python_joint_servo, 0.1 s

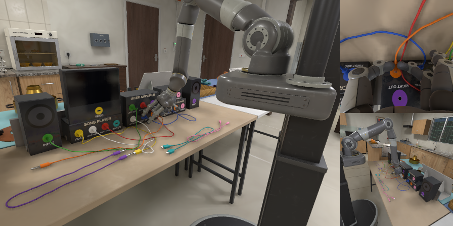R joints 21 55 -4 115 -34 -24 -51, 599 -194 44, 47 -2 -88, 23 97 10, 5, tips 0 -17 159, 30 94 177, 0 12 163, -30 96 175. Torso joints 867. Base. Camera -7 718 437, 47 -82 -32, -86 -51 4
arm.servo_j([0.367, 0.952, -0.075, 2.005, -0.587, -0.420, -0.886])
arm.gripper.move(0.005)
arm.move_thumb(0.000, -0.017, 0.159)
arm.move_index(0.030, 0.094, 0.177)
arm.move_middle(0.000, 0.012, 0.163)
arm.move_ring(-0.030, 0.096, 0.175)
torso.move(0.867)
base.move(0.000, 0.000, 0.000)

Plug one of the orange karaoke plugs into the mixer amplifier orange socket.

arm.servo_j([0.361, 0.952, -0.079, 2.007, -0.574, -0.422, -0.886])
arm.gripper.move(0.000)
arm.move_thumb(0.000, -0.011, 0.154)
arm.move_index(0.030, 0.114, 0.165)
arm.move_middle(0.000, 0.001, 0.153)
arm.move_ring(-0.030, 0.112, 0.166)
